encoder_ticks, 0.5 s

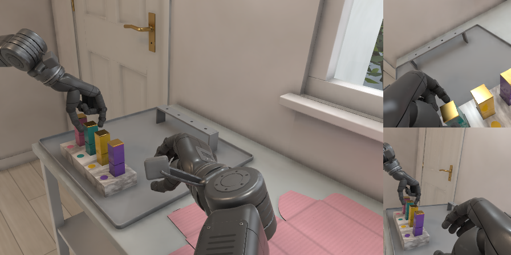R joints 57 78 -54 114 148 -38 -40, 431 -184 158, -9 71 -70, 66 57 50, 36, tips 15 21 124, 21 72 125, 4 72 125, -12 73 122, -28 75 109. L joints 82 55 -70 131 56 -77 77, 459 136 114, -1 -25 -97, -100 4 0, 22, tips 15 -21 124, 15 -72 125, 6 -45 71, -10 -41 63, -21 -39 57. Torso joints 184. Base. Camera 149 -551 472, 62 65 -44, 74 -68 5
2697,2933,1436,3348,3726,1612,1588,36,15,21,124,21,72,125,4,72,125,-12,73,122,-28,75,109,2986,2679,1253,3534,2680,1177,2920,22,15,-21,124,15,-72,125,6,-45,71,-10,-41,63,-21,-39,57,184,0,0,2048

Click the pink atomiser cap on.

2698,2933,1436,3349,3726,1612,1589,37,15,21,125,21,72,126,4,72,125,-12,73,122,-27,75,109,3061,2659,1237,3583,2573,1049,2990,22,15,-21,124,15,-72,125,6,-45,73,-10,-40,66,-21,-39,60,184,0,0,2048
